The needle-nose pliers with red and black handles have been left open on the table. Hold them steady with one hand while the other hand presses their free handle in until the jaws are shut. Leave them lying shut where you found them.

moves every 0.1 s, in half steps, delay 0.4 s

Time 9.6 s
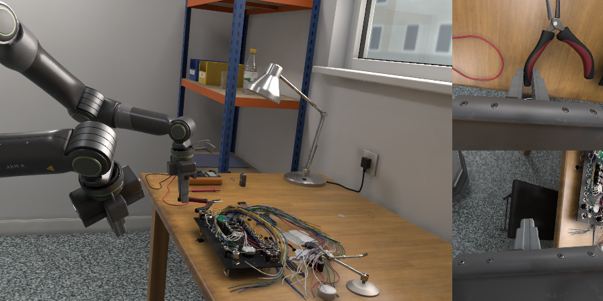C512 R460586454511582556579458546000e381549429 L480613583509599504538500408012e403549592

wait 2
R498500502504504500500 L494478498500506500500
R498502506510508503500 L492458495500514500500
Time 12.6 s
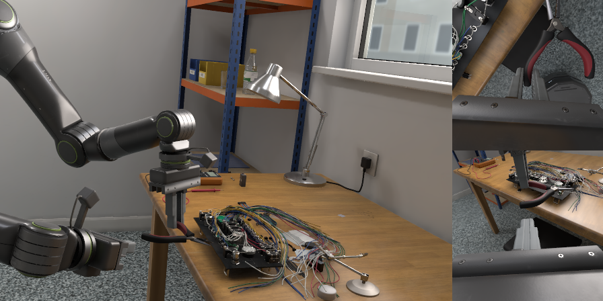C512 R465594457547530583587499451000e368562424 L483595489508599493437500422012e418563529

hold
hold
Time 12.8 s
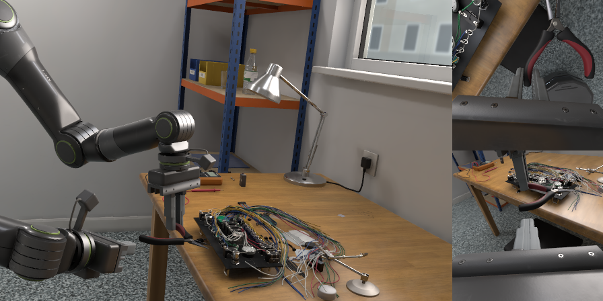C512 R465595457548529583587500450000e368562424 L483596488508599494436500423012e418563527

hold
R494496500
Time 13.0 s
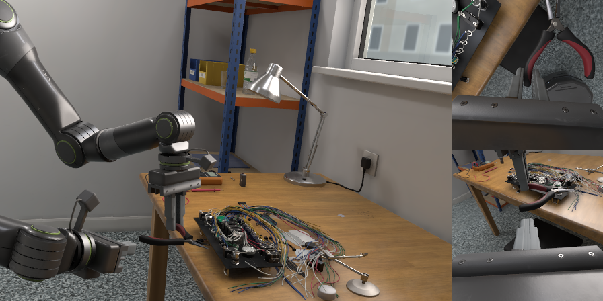C512 R465595457548529583587500450000e368562423 L483596487508599493436500423012e418563527

R492494499
hold
R494496500
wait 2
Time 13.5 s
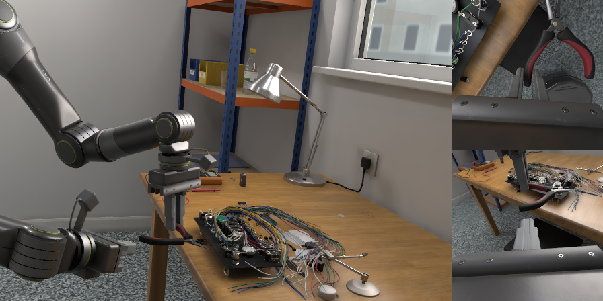C512 R465594457548529583587500450000e368562423 L483596487508599493436500423012e418563527

R505494514
R512494529
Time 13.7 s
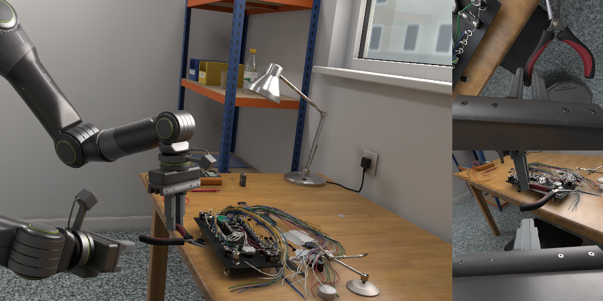C512 R465594457548529583587500450000e367562424 L483596487508599493436500423012e418563527

R514494533
R512496531
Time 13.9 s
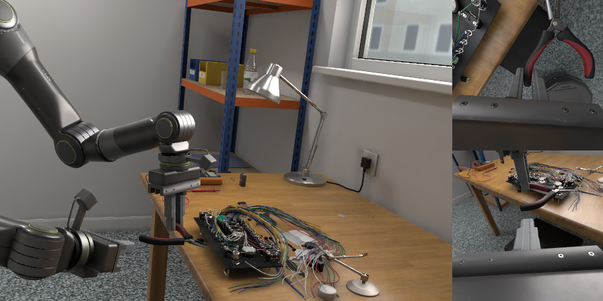C512 R465594457548529583587500450000e367563424 L483596487508599493436500423012e418563527

R508496527
R501498522
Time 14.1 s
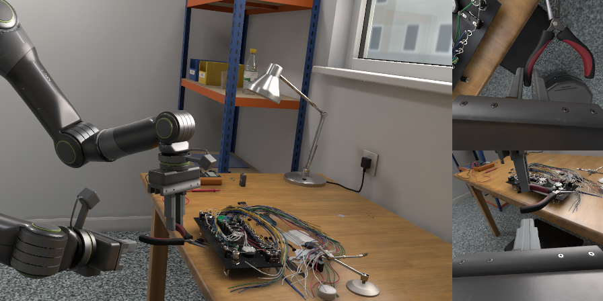C512 R466594459548529583587500450000e368562424 L483596487508599493436500423012e418563527

R497496522 L496496500
R497496522
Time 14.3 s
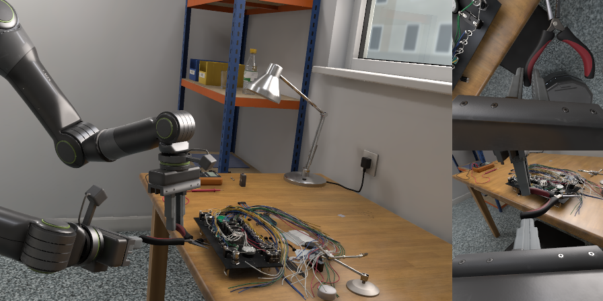C512 R468594462548529583587500450000e370560426 L483596488508599493436500423012e418563527

R497496522
R495498520
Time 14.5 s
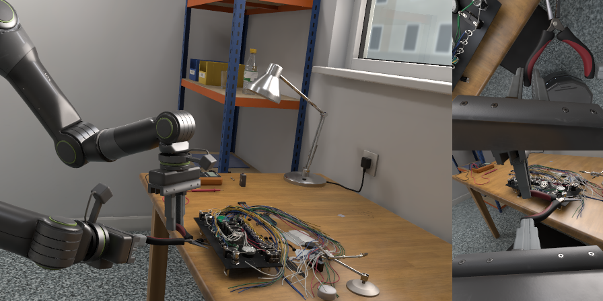C512 R469594465548529583587500450000e372559427 L483596488508599493436500423012e418563527

R495498518
R497496514
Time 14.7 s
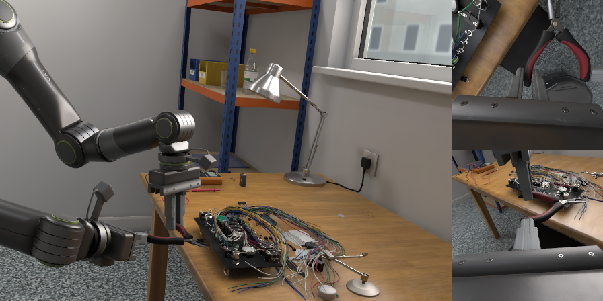C512 R469594468548529583587500450000e372559429 L482596487508599493436500423012e418563527

R497496510
R498496506
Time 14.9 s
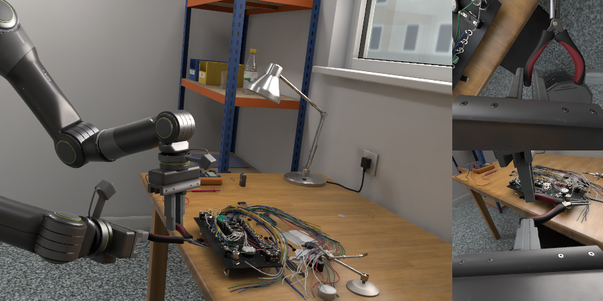C512 R469594470548529583587500450000e372559430 L482596488508599493436500423012e418563527

R498496506
R498496506
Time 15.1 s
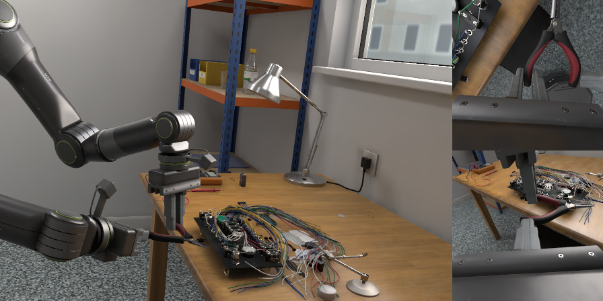C512 R469594472548529583587500450000e372559431 L482596488508599493436500423012e418563527

hold
hold
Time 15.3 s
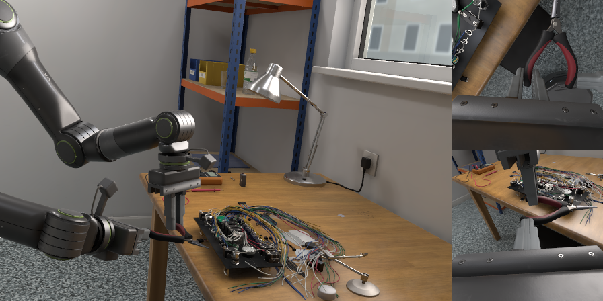C512 R469594473548529583587500450000e372559432 L483596488508599493436500423012e418563527

R490496493
R483496481 L496498498
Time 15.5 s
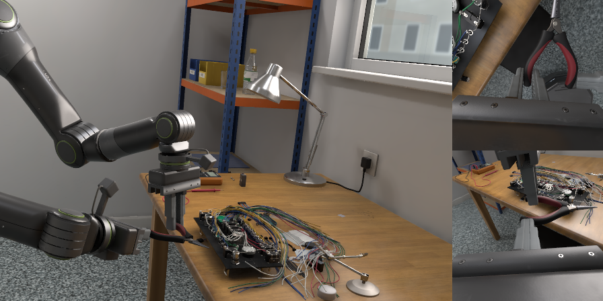C512 R470594473548529583587500450000e372558432 L483596488508599493436500423012e418563527

R474496462 L497496510500494500500
R465494448 L500496528500488500500
R462488441 L502496558500478500500
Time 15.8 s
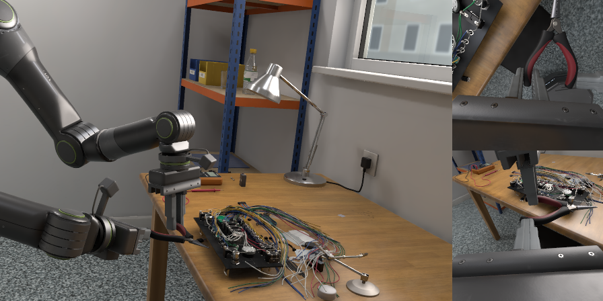C512 R470594473548529583587500450000e372558432 L483596488508599493436500423012e418563527

R462484441 L505496582500468500500
R467484450 L504496594500464500500
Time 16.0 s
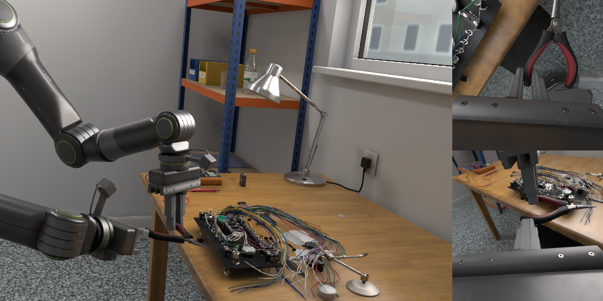C512 R468594472548529583587500450000e371560432 L483596488508599493436499423012e418563527

R473486460 L502496596500464500500
R480488473 L502498598500464500500
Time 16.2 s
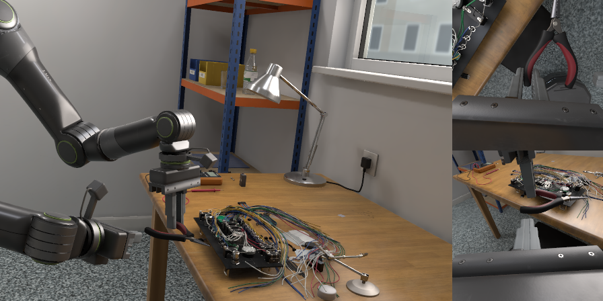C512 R465593466548529583587500450000e367563430 L483595490508599493439500420012e418563529

R487492483 L501498600500464500500
R495496492 L499498602500466500500
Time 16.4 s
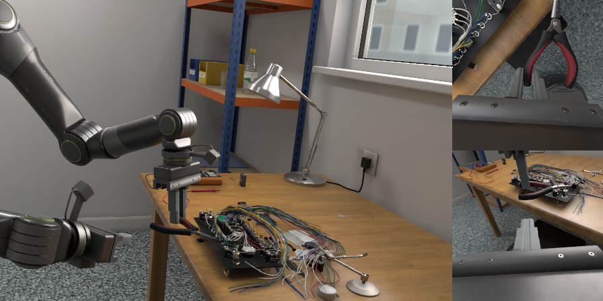C512 R461592459548529583587500450000e363566427 L484595499509599494449500414012e418563537

L495498602502466500500
L493498602502466500500
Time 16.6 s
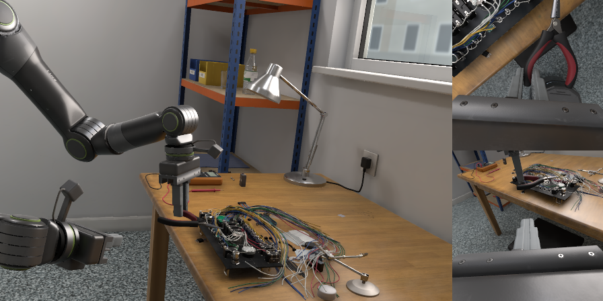C512 R459591455548530583587500450000e360568425 L484595510509599496462499408012e417563546

R496498500 L491500602500468498500
L489502602500470498500
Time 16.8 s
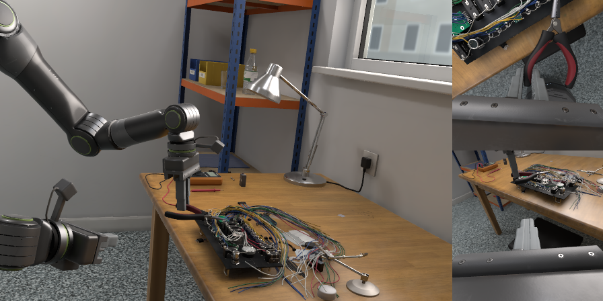C512 R457590453548529583587500450000e359569424 L484595521510599497475499403012e416562555

L489502602500470500500
L491504602500470500500
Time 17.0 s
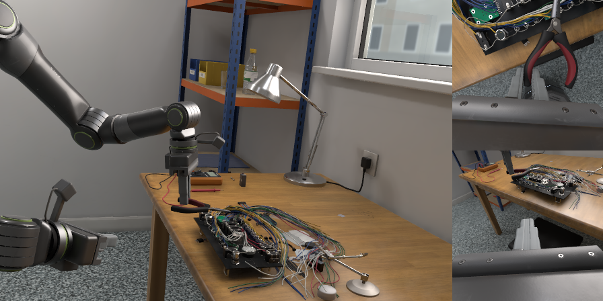C512 R457590452548529583587500450000e359569424 L484595533510599499488500401012e415559565

L492510598500470500500
L494530584500474500500
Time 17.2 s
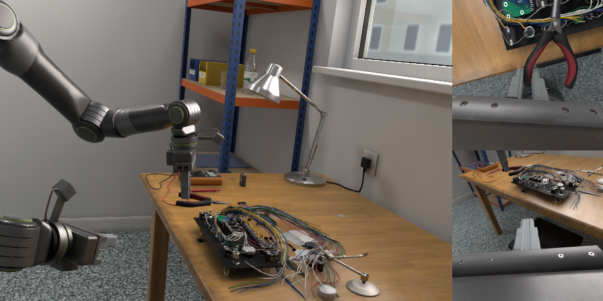C512 R457590452548529583587500450000e359569424 L484596544510599500500500400012e412556574

L500552568500480500500
L501568540502488498500
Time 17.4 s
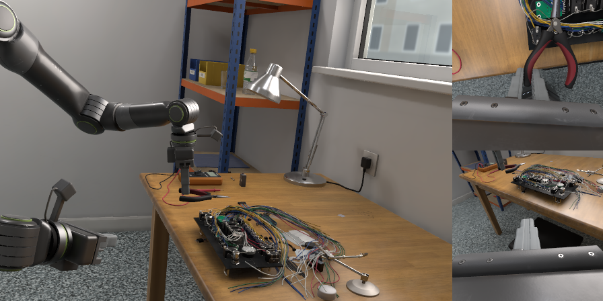C512 R457590453548529583587500450000e359569424 L483596555510599501512500401012e410552582

L499572514502494498500
L500560498
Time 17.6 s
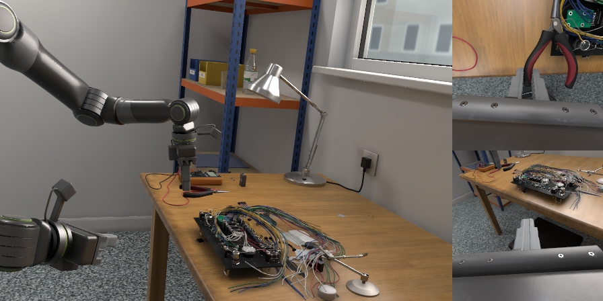C512 R457590453548529583587500450000e359569424 L482597564510599502521500402012e407548589

L501542490
L501526486
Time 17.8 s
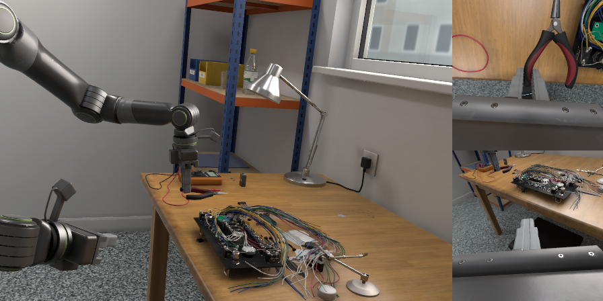C512 R457590453548529583587500450000e359569424 L482603574509600502531499405012e406548591

L503516484
L505508480
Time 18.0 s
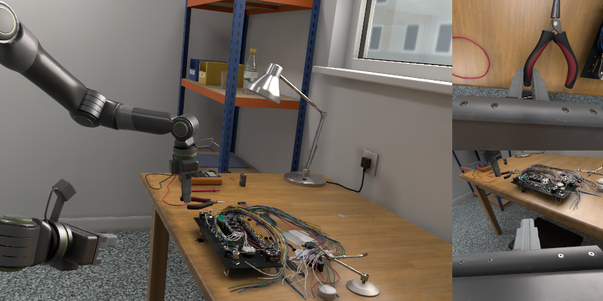C512 R457590453548529583587500450000e359569424 L483610576510599503533500406012e405551588

L504504476
L504500476
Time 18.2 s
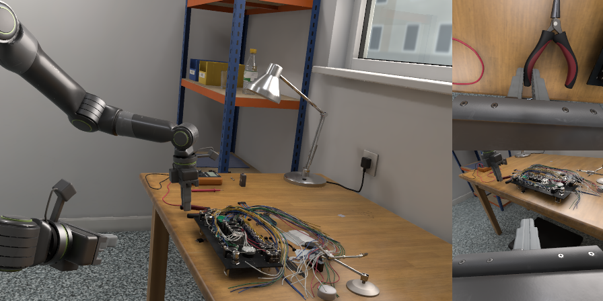C512 R457590452548529583587500450000e359569424 L483617576510599504534500406012e405554585

L503498478
L503500486
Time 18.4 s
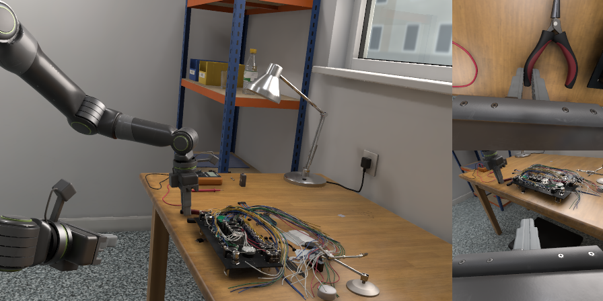C512 R457590452548529583587500450000e359569424 L484619574510599504534500406012e406555583

L501500492
hold
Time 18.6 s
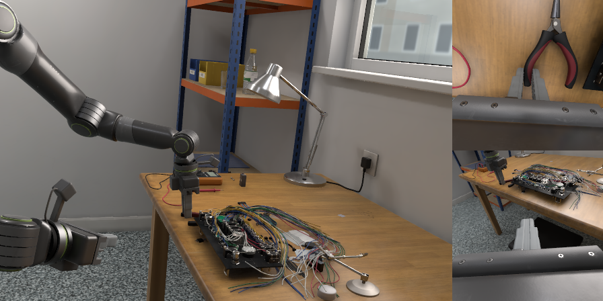C512 R457590453548529583587500450000e359569424 L484620572510599504534500406012e407556581

hold
L498500498
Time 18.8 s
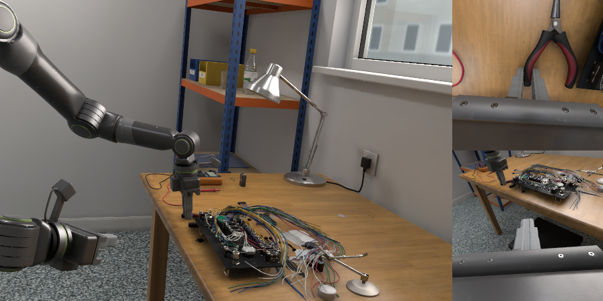C512 R457590452548529583587500450000e359569424 L485620569510599504534500406012e408557579

hold
hold
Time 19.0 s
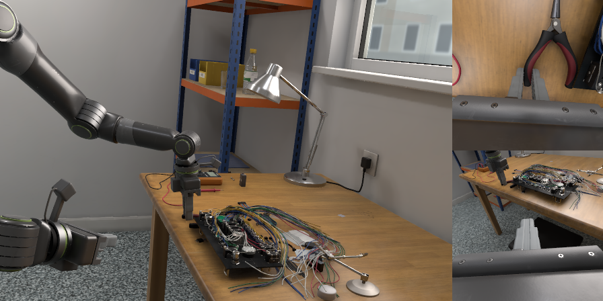C512 R457590452548529583587500450000e359569424 L485620569510599504533500406012e408557579

hold
R498498498
R500498498
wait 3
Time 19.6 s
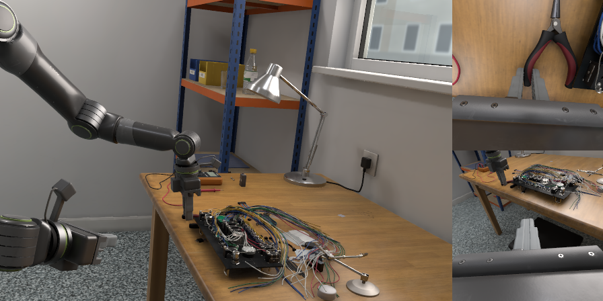C512 R457590453548529583587500450000e360569424 L485620568510599504533500406012e408557579

L498500498500500500516
hold
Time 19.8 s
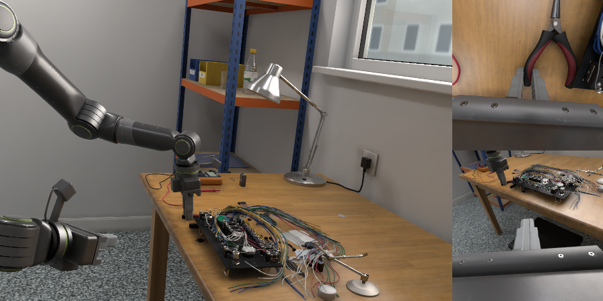C512 R457590452548529583587500450000e360568424 L485620568510599504533500406012e408557579

hold
hold
hold
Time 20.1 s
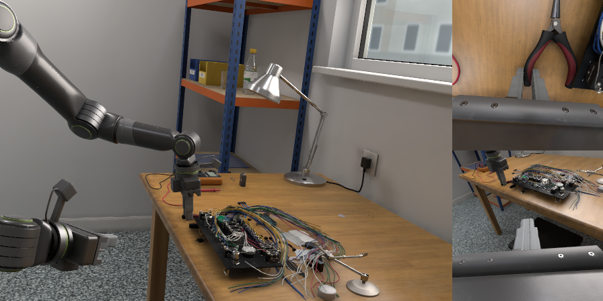C512 R458590452548529583587500450000e360568424 L485620568510599504533500406012e408557579

L498500498
L498494498
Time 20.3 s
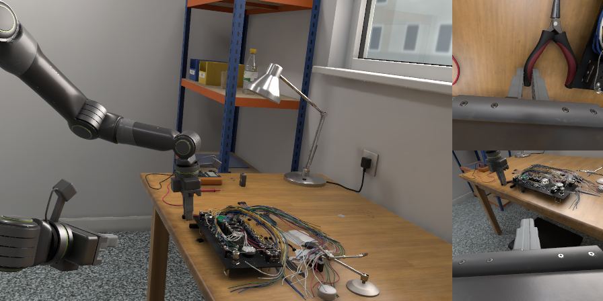C512 R458590452548529583587500450000e360568424 L486620568509599504533500406012e408557578

L498482498
L498462502500500500504
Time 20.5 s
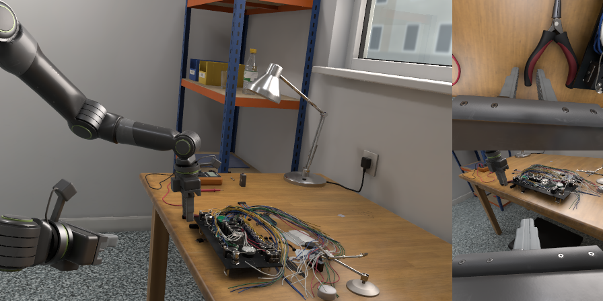C512 R458590452548529583587500450000e360568424 L485620569509599504533500406028e408557578

L496438504
L494422506500500498521
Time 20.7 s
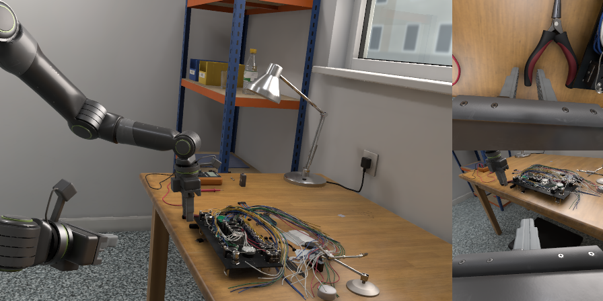C512 R458590452548529583587500450000e360568424 L485620568509599504533500406028e408557578

R496498500 L493412508
L495416508
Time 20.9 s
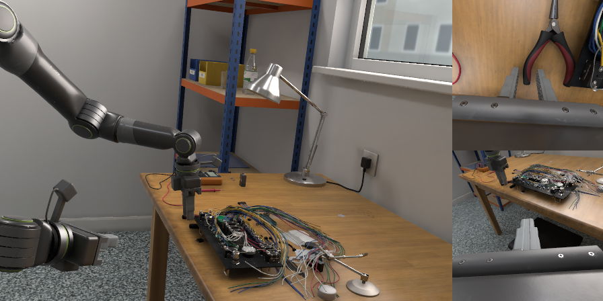C512 R458590452548529583587500450000e360568424 L486619568510599504533500406028e408556579

L498430504
L498452502
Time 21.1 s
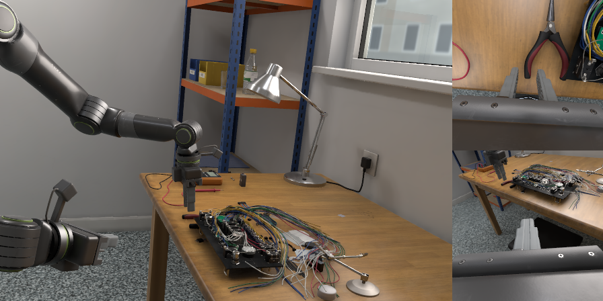C512 R458590452548529583587500450000e360568424 L486610569510599504533500406037e408554582

hold
L496494500
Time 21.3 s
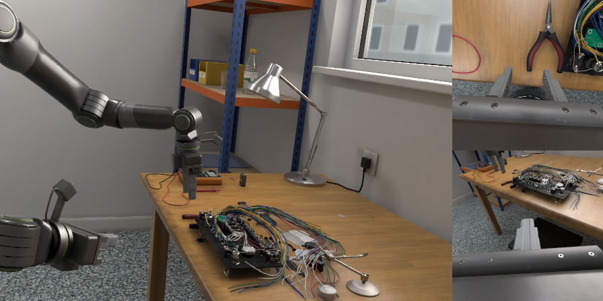C512 R458590452548529583587500450000e360568424 L485601570510599504533500406049e408550586

hold
hold
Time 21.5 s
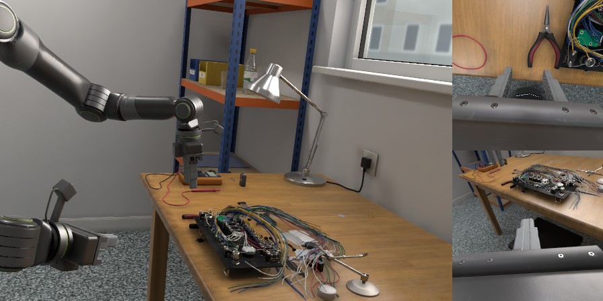C512 R458590452548529583587500450000e360568424 L485594570510599504533500406049e409546589

hold
hold
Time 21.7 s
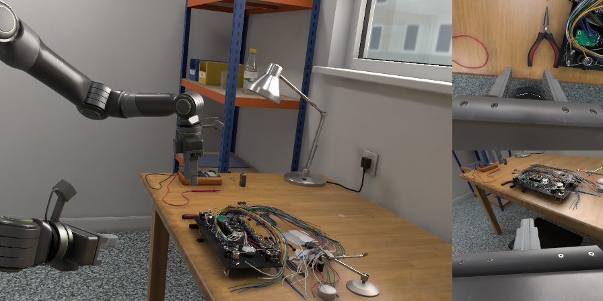C512 R458590452548529583587500450000e360568424 L485593570510599504533500406049e409545590

hold
hold
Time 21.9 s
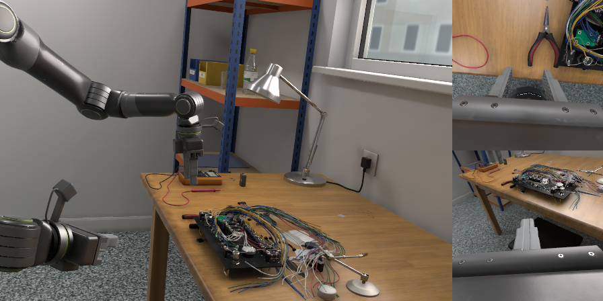C512 R458590452548529583587500450000e360568424 L485593570510599504533500406049e409545590

hold
hold
